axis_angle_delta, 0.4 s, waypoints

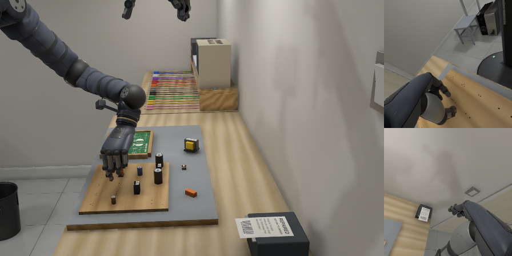R 592 12 528, 0 0 -100, 100 0 0, 96, tips 15 -12 123, 21 106 124, 4 106 125, -13 107 122, -28 104 102. L 381 194 79, 0 1 -100, 11 99 1, 12, tips 15 -28 124, 15 -66 126, 6 -44 74, -10 -40 66, -21 -40 60. Camera 878 -753 585, -26 91 -34, 96 27 -2

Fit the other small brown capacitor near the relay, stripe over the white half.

right position: 0.0 0.0 0.0
left position: 2.8 -7.2 -1.3; rotation: -0.03 0.01 -1.00 20.6; gripper: 1.2; thumb: 0.0 0.0 0.0; index: 0.0 0.0 0.0; middle: 0.0 0.0 -0.1; ring: 0.0 -0.1 -0.1; little: 0.0 0.0 0.0
